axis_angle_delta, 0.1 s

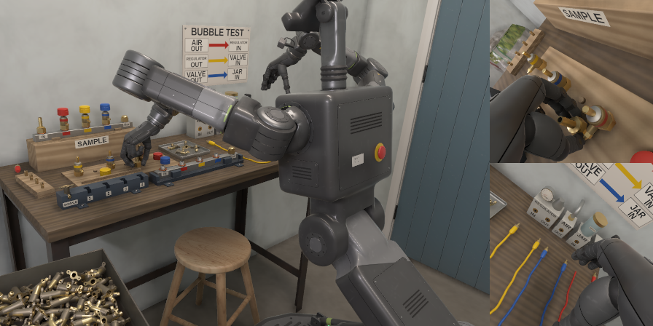R 452 -223 235, 0 0 -100, 100 0 0, 96, tips 15 -12 123, 21 106 124, 4 106 125, -13 107 122, -28 104 102. L 570 268 23, -1 -1 -100, -36 -93 1, 19, tips 15 -31 125, 23 -65 126, 6 -65 125, -10 -40 66, -21 -39 60. Base. Camera -509 857 479, 67 -66 -35, -69 -73 6

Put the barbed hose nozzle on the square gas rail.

right position: 0.0 0.0 0.0; rotation: 0.98 0.21 0.02 0.1
left position: 0.0 0.0 0.0; gripper: 0.3; thumb: 0.0 0.0 -0.1; index: 0.1 0.0 0.0; middle: 0.0 0.4 0.1; ring: 0.0 0.0 0.0; little: 0.0 0.0 0.0
